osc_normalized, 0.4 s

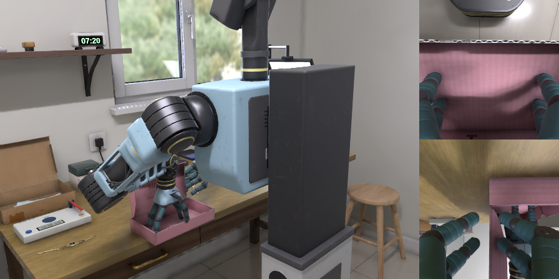R 484 -129 80, -2 82 -57, -100 -2 1, 23, tips 19 -19 131, 19 20 132, -19 18 131, -19 -20 131. L 404 21 13, 0 0 -100, -1 100 0, 112, tips 19 66 131, 19 -66 131, -19 -66 131, -19 66 131. Base. Camera -535 673 584, 72 -65 -25, -67 -74 -3

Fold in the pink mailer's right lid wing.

[0.001, 0.060, 0.000, 0.000, 0.000, 0.000, 0.86, 0.000, 0.036, 0.000, 0.000, -0.039, -0.001, 0.000, 0.024, -0.004, 0.000, 0.033, 0.000, 0.000, 0.000, 0.000, 0.000, 0.000, 0.000, -0.81, 0.000, 0.000, 0.000, 0.000, 0.000, 0.000, 0.000, 0.000, 0.000, 0.000, 0.000, 0.000, 0.000, 0.000, 0.000]
